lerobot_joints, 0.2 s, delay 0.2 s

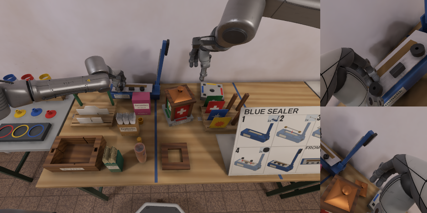R joints 85 61 -65 113 -111 76 -117, 583 -113 324, 0 0 -100, 98 19 0, 64, tips 12 11 134, 26 91 135, 7 91 136, -11 43 71. L joints 58 55 -75 95 43 -48 58, 733 251 82, -2 0 -100, -98 18 2, 31, tips 15 -27 134, 26 -74 135, 6 -74 135, -11 -43 69. Torso joints 761. Base. Head 2 50. Camera 133 5 655, 64 3 -77, 4 -100 0
{"right_j1.pos": 85.4, "right_j2.pos": 61.5, "right_j3.pos": -65.5, "right_j4.pos": 113.2, "right_j5.pos": -111.1, "right_j6.pos": 76.0, "right_j7.pos": -117.4, "right_grip.pos": 62, "right_thumb_x.pos": 12.0, "right_thumb_y.pos": 10.8, "right_thumb_z.pos": 134.2, "right_index_x.pos": 26.1, "right_index_y.pos": 90.8, "right_index_z.pos": 135.3, "right_middle_x.pos": 7.1, "right_middle_y.pos": 91.1, "right_middle_z.pos": 135.6, "right_ring_x.pos": -10.7, "right_ring_y.pos": 43.4, "right_ring_z.pos": 70.9, "left_j1.pos": 57.6, "left_j2.pos": 55.4, "left_j3.pos": -74.9, "left_j4.pos": 95.0, "left_j5.pos": 43.3, "left_j6.pos": -48.3, "left_j7.pos": 58.2, "left_grip.pos": 30, "left_thumb_x.pos": 14.8, "left_thumb_y.pos": -27.4, "left_thumb_z.pos": 134.0, "left_index_x.pos": 26.0, "left_index_y.pos": -74.4, "left_index_z.pos": 135.5, "left_middle_x.pos": 6.4, "left_middle_y.pos": -74.3, "left_middle_z.pos": 135.1, "left_ring_x.pos": -10.5, "left_ring_y.pos": -43.0, "left_ring_z.pos": 68.7, "t1.pos": 761.0, "forward.pos": 0.0, "left.pos": 0.0, "turn_left.pos": 0.0, "pan.pos": 2.3, "tilt.pos": 50.3}

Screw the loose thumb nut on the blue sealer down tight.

{"right_j1.pos": 85.4, "right_j2.pos": 61.4, "right_j3.pos": -65.5, "right_j4.pos": 113.1, "right_j5.pos": -111.1, "right_j6.pos": 76.0, "right_j7.pos": -117.4, "right_grip.pos": 62, "right_thumb_x.pos": 11.6, "right_thumb_y.pos": 10.2, "right_thumb_z.pos": 134.1, "right_index_x.pos": 26.0, "right_index_y.pos": 90.9, "right_index_z.pos": 135.4, "right_middle_x.pos": 7.1, "right_middle_y.pos": 91.3, "right_middle_z.pos": 135.6, "right_ring_x.pos": -10.7, "right_ring_y.pos": 43.3, "right_ring_z.pos": 70.3, "left_j1.pos": 56.0, "left_j2.pos": 42.8, "left_j3.pos": -68.3, "left_j4.pos": 90.6, "left_j5.pos": 32.1, "left_j6.pos": -87.0, "left_j7.pos": 102.4, "left_grip.pos": 30, "left_thumb_x.pos": 15.2, "left_thumb_y.pos": -27.3, "left_thumb_z.pos": 134.1, "left_index_x.pos": 25.3, "left_index_y.pos": -74.3, "left_index_z.pos": 135.5, "left_middle_x.pos": 6.4, "left_middle_y.pos": -74.7, "left_middle_z.pos": 135.2, "left_ring_x.pos": -10.5, "left_ring_y.pos": -43.5, "left_ring_z.pos": 70.8, "t1.pos": 760.7, "forward.pos": 0.0, "left.pos": 0.0, "turn_left.pos": 0.0, "pan.pos": 2.4, "tilt.pos": 50.3}
